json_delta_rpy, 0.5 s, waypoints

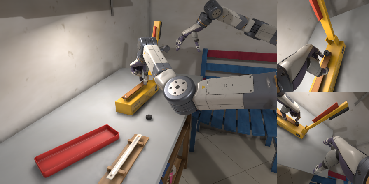R 544 -271 223, 0 0 -100, 100 0 0, 96, tips 15 -12 123, 21 106 124, 4 106 125, -13 107 122, -28 104 102. L 695 -34 102, 0 0 -100, -76 65 0, 26, tips 15 -17 124, 15 -74 125, 6 -43 74, -10 -40 66, -22 -39 59. Base. Camera 225 806 475, 46 -78 -41, -87 -50 -3

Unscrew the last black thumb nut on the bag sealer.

{"right": {"position": {"x": 0.7, "y": -0.9, "z": -0.8}}, "left": {"position": {"x": 8.9, "y": -36.3, "z": -0.4}, "rotation": {"roll": 0.1, "pitch": 0.3, "yaw": -7.6}, "grip": 0.28, "thumb": {"thumb_x": 0.1, "thumb_y": -0.1, "thumb_z": 0.0}, "index": {"index_x": 0.0, "index_y": -2.0, "index_z": 0.0}, "middle": {"middle_x": 0.0, "middle_y": 0.0, "middle_z": 0.1}, "ring": {"ring_x": 0.0, "ring_y": 0.0, "ring_z": 0.1}, "little": {"little_x": 0.6, "little_y": 0.0, "little_z": 0.0}}, "base": {"forward": 0.4, "left": 0.1, "turn_left": 0.0}}
